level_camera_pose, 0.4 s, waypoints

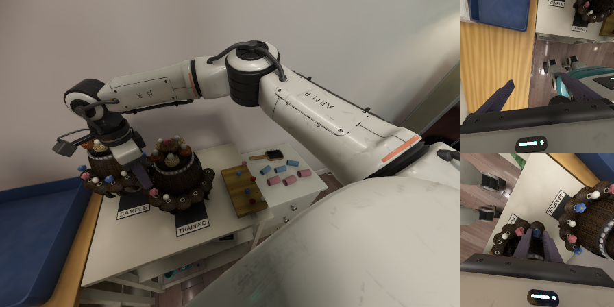R -261 396 280, -1 100 0, -68 -1 73, 30. L -333 88 -140, 0 100 0, 83 0 56, 128. Base. Head -34 45. Camera 599, 0 71 71, 100 0 0
R435599320499600500432499573030 L417522215500600500583500556128 B500500500 E500500

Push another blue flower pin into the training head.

R441579315499600500440500580030
